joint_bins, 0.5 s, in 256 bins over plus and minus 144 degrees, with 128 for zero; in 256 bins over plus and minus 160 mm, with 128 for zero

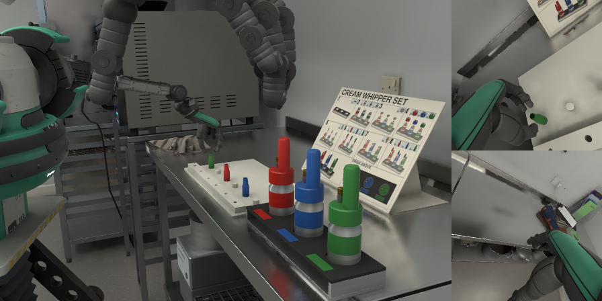R joints 121 96 -74 121 -91 101 -146, 339 -404 398, -1 0 -100, 98 -19 -1, 96, tips 15 -12 123, 21 106 124, 4 106 125, -13 107 122, -28 104 102. L joints 108 100 -119 72 97 -39 -8, 367 716 75, 0 0 -100, -92 -39 0, 28, tips 15 -25 125, 24 -68 125, 6 -68 126, -10 -40 66, -21 -39 59. Torso joints 346. Base. Camera 351 -692 426, 5 97 -25, 100 -6 -3

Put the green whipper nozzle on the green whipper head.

128 128 128 128 128 128 128 255 128 128 128 128 128 128 128 128 128 128 128 128 128 128 128 126 125 122 125 135 134 125 76 128 128 128 128 128 128 128 128 128 128 128 128 128 128 128 128 128 128 128
